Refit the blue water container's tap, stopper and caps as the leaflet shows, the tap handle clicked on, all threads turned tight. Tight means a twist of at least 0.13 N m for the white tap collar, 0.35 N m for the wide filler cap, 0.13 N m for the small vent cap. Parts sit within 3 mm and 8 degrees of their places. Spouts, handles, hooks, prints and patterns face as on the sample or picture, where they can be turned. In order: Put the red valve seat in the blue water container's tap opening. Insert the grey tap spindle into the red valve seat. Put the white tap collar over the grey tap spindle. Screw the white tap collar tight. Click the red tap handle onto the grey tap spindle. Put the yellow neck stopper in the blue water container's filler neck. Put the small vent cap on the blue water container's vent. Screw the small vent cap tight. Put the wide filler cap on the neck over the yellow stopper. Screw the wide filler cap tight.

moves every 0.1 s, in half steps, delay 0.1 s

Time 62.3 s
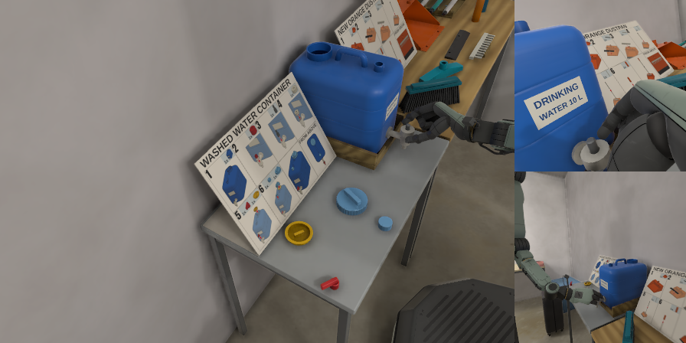C546 R592711487419556517508483598030t520522648i519590650m508552586r487549577e638630385

R502500502500486500500m500500502
R501500506500474498500
R498500510501456496500
R498498510502444492500
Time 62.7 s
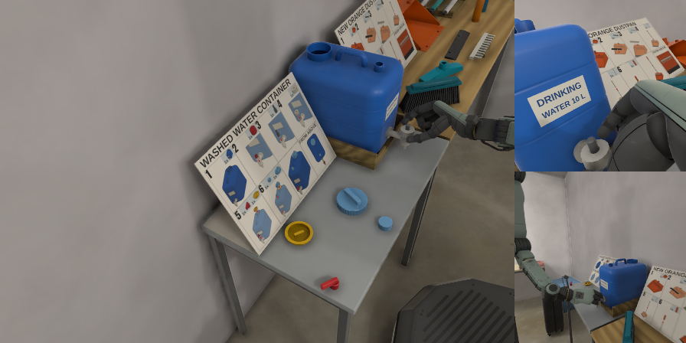C546 R592711487418557509498482598030t520522648i520590650m508552589r487548579e638630390

R500496510504440482500
R496496507507440475500
R493494505514442470500
R491494502521444470500
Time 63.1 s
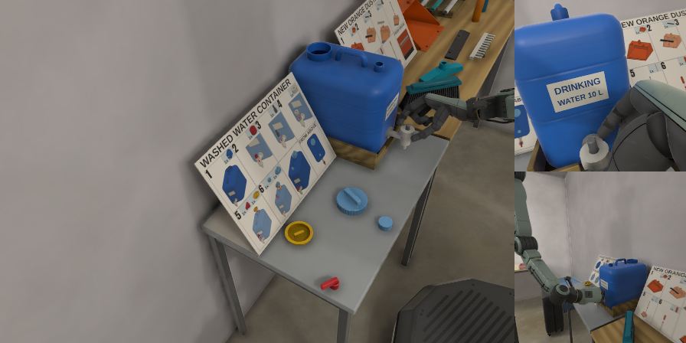C546 R591711488428566477455482588030t520522648i520590650m508552589r487548579e640629410

R491494502522444474500
R493494503521450480500t500502500i500496500
R495496503515462487500t500505500i500494500
R496498501509476494500i500494500
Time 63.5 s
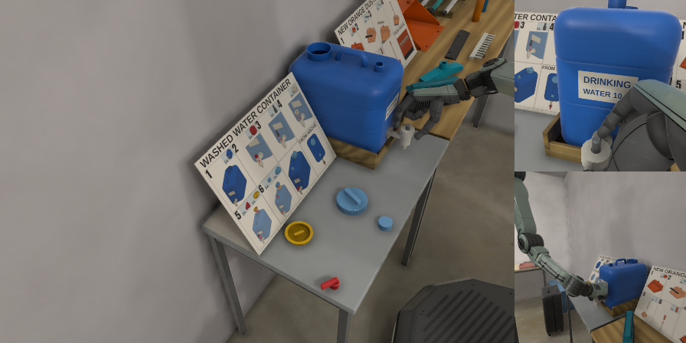C546 R591711487458584465419483556028t520523648i520588650m508552589r487548579e639626422

Rt500504500i501494500
R500500500500498500500t500503500i501494500
Rt500499500i501494500
R500500500500504500500t500502500i500496499
